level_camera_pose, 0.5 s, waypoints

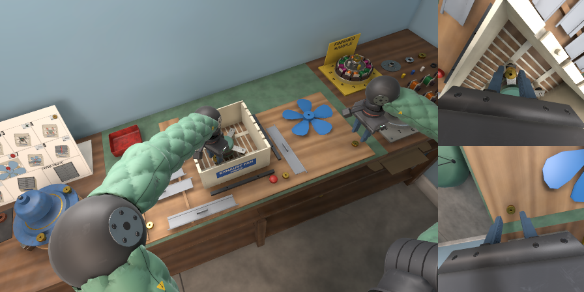R 416 797 582, 0 100 0, -34 0 94, 37. L -105 801 523, 0 100 1, -76 0 66, 31. Base. Camera 879, -9 81 58, 99 11 0
R604699395500600500466500594037 L474700381500600501424500566031 B500500500

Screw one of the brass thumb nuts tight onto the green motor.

R604699395499600501466499594037 L474700381500600500490500600000
